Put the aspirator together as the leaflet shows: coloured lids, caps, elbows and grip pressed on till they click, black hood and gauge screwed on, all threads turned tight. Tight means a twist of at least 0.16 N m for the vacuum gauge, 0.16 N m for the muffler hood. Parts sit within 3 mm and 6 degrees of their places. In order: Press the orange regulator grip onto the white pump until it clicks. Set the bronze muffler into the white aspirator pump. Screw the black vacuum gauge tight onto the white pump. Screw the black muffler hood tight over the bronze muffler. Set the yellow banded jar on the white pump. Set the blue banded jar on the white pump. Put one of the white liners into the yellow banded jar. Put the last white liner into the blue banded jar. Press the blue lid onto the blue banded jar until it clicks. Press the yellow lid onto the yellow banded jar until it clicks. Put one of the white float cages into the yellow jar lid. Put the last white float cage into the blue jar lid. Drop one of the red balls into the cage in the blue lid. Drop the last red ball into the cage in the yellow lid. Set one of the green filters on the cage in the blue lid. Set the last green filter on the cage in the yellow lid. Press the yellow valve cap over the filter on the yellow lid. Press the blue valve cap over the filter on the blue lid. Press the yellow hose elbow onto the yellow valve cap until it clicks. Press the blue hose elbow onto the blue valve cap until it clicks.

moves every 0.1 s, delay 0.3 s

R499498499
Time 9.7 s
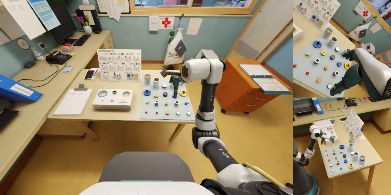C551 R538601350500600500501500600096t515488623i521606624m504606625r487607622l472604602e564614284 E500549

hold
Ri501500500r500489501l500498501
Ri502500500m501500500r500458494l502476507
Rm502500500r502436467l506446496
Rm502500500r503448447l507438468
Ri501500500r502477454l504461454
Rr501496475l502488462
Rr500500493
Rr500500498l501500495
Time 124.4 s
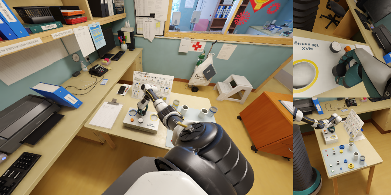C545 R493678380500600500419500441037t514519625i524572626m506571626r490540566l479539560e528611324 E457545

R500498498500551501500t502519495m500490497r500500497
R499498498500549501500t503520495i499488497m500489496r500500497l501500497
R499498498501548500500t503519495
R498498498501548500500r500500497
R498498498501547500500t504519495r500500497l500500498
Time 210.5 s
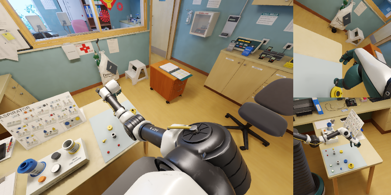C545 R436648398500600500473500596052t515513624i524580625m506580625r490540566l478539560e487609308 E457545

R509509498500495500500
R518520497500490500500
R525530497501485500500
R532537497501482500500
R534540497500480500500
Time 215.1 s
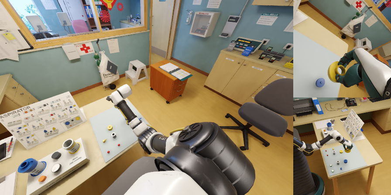C545 R449647382499600500450500586025t515525624i524565626m506566625r490541557l478541552e503625299 E457545

hold
R499498498
hold
B500503503
B498511512
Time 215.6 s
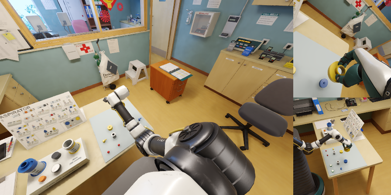C545 R447648380500600500450500587025t515525624i524565626m506566625r490543556l478542551e500625296 E457545

B496523525
B493535537
B491545547
B490552555
R500498498 B489555559
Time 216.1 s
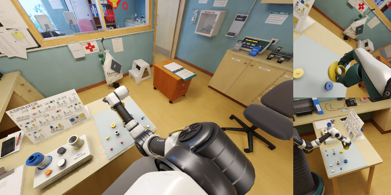C545 R446648379499600500450500587025t515525624i524565626m506566625r490543556l478542551e499624295 E457545

B489556560
B490551555
B491545549
B492536539
B495526528
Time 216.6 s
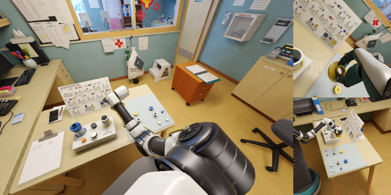C545 R447647380500600500450500587025t515525624i524565626m506566625r490543556l478542551e504625298 E457545

B498513514
hold
hold
hold
hold
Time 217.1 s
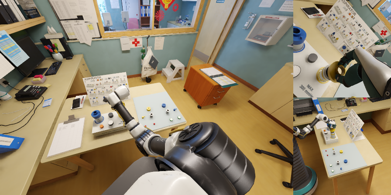C545 R448647381500600500450500587025t515525624i524565626m506566625r490543556l478542551e501625298 E457545

hold
hold
hold
hold
R500501499
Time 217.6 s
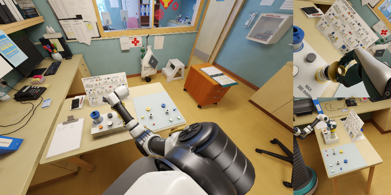C545 R447648380500600500450500587025t515525624i524565626m506566625r490543556l478542551e500624296 E457545

R498503498
R495507496
R495509496500499500500
R495511496
R497509497
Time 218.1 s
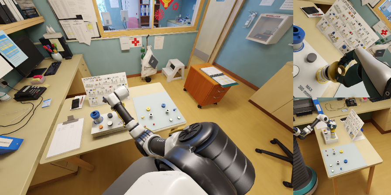C545 R446649380500600500450500587025t515525624i524565626m506566625r490543556l478542551e499625295 E457545

R498508497
R499507499
R500506499
R500504499
R500501498
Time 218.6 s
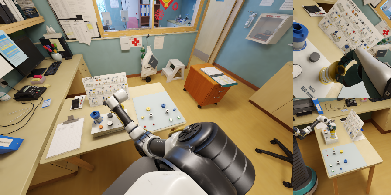C545 R444654379500600500450500586025t515525624i524565626m506566625r490543556l478542551e499625294 E457545

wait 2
R500498499
hold
R500499499t501521494i498488496m500491497
R500501499t501522494i498487496m500490497
R500503499
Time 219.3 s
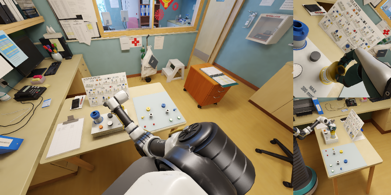C545 R445656379500600500450500586025t515525624i524565626m506566625r490543556l478542551e499625293 E457545

R500505498
R500506498
R500508498
R500511499
R500512499
